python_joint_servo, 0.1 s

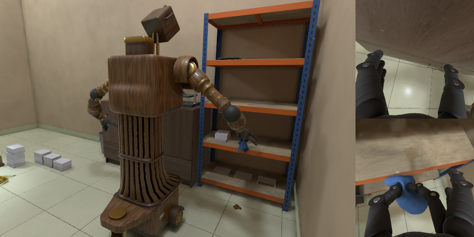R joints -24 52 102 17 -41 125, 477 -542 537, 63 -24 -74, -18 -97 16, 1, tips 0 -29 144, 23 77 146, 0 -10 140, -23 77 145. L joints -22 60 47 141 -44 17, 356 738 490, 67 -14 -73, 11 -95 28, 126, tips 0 76 145, 23 -74 147, 0 -74 147, -23 -74 147. Torso joints 526. Camera -1071 -753 1029, 87 45 -21, 47 -88 2
right.servo_j([-0.416, 0.908, 1.784, 0.290, -0.712, 2.187])
right.gripper.move(0.001)
right.move_thumb(0.000, -0.029, 0.144)
right.move_index(0.023, 0.077, 0.146)
right.move_middle(0.000, -0.010, 0.140)
right.move_ring(-0.023, 0.077, 0.145)
left.servo_j([-0.379, 1.053, 0.821, 2.460, -0.772, 0.293])
left.gripper.move(0.126)
left.move_thumb(0.000, 0.076, 0.145)
left.move_index(0.023, -0.074, 0.147)
left.move_middle(0.000, -0.074, 0.147)
left.move_ring(-0.023, -0.074, 0.147)
torso.move(0.526)

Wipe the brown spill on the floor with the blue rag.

right.servo_j([-0.480, 0.940, 1.828, 0.248, -0.702, 2.270])
right.gripper.move(0.000)
right.move_thumb(0.000, -0.003, 0.135)
right.move_middle(0.000, -0.036, 0.120)
left.servo_j([-0.379, 1.054, 0.822, 2.459, -0.771, 0.294])
